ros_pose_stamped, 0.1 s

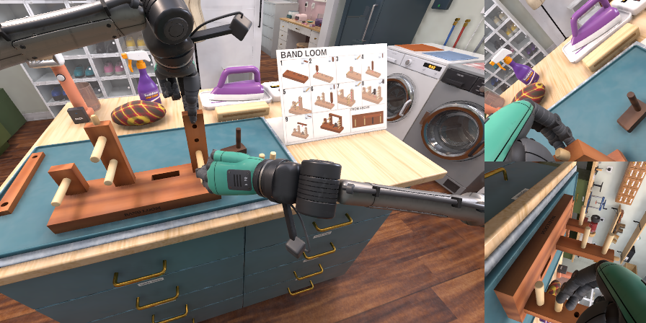R 475 9 113, 88 12 -47, -12 99 3, 31, tips 15 24 124, 23 69 125, 6 70 125, -10 40 65, -22 40 59. L 569 72 199, 0 -1 -100, -98 -20 0, 14, tips 14 -31 124, 23 -60 125, 6 -60 125, -10 -43 56, -22 -42 51. Base. Head -4 33. Camera 143 -6 417, 76 -6 -65, -7 -100 1
right_pose: {position: {x: 0.4751, y: 0.0086, z: 0.1125}, orientation: {x: -0.046, y: 0.855, z: 0.043, w: 0.514}}
right_gripper: {position: 0.0310}
right_thumb: {thumb_x: 0.0153, thumb_y: 0.0235, thumb_z: 0.1241}
right_index: {index_x: 0.0234, index_y: 0.0695, index_z: 0.1254}
right_middle: {middle_x: 0.0061, middle_y: 0.0697, middle_z: 0.1252}
right_ring: {ring_x: -0.0099, ring_y: 0.0400, ring_z: 0.0653}
right_little: {little_x: -0.0218, little_y: 0.0397, little_z: 0.0590}
left_pose: {position: {x: 0.5691, y: 0.0718, z: 0.1993}, orientation: {x: 0.774, y: -0.633, z: 0.002, w: 0.003}}
left_gripper: {position: 0.0144}
left_thumb: {thumb_x: 0.0139, thumb_y: -0.0306, thumb_z: 0.1245}
left_index: {index_x: 0.0227, index_y: -0.0599, index_z: 0.1254}
left_middle: {middle_x: 0.0057, middle_y: -0.0602, middle_z: 0.1254}
left_ring: {ring_x: -0.0104, ring_y: -0.0432, ring_z: 0.0559}
left_little: {little_x: -0.0220, little_y: -0.0419, little_z: 0.0509}
base: {forward: 0.0000, left: 0.0000, turn_left: 0.000}
head: {pan: -0.067, tilt: 0.577}

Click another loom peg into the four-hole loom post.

right_pose: {position: {x: 0.4886, y: -0.0085, z: 0.1154}, orientation: {x: 0.016, y: 0.904, z: 0.041, w: 0.426}}
right_gripper: {position: 0.0313}
right_thumb: {thumb_x: 0.0155, thumb_y: 0.0233, thumb_z: 0.1241}
right_index: {index_x: 0.0234, index_y: 0.0694, index_z: 0.1254}
right_middle: {middle_x: 0.0061, middle_y: 0.0692, middle_z: 0.1252}
right_ring: {ring_x: -0.0099, ring_y: 0.0401, ring_z: 0.0654}
right_little: {little_x: -0.0209, little_y: 0.0387, little_z: 0.0597}
left_pose: {position: {x: 0.5694, y: 0.0717, z: 0.1979}, orientation: {x: 0.774, y: -0.633, z: 0.002, w: 0.003}}
left_gripper: {position: 0.0003}
left_thumb: {thumb_x: 0.0152, thumb_y: -0.0517, thumb_z: 0.1175}
left_index: {index_x: 0.0211, index_y: -0.0466, index_z: 0.1203}
left_middle: {middle_x: 0.0052, middle_y: -0.0504, middle_z: 0.1212}
left_ring: {ring_x: -0.0108, ring_y: -0.0428, ring_z: 0.0555}
left_little: {little_x: -0.0212, little_y: -0.0411, little_z: 0.0516}
base: {forward: 0.0000, left: 0.0001, turn_left: 0.000}
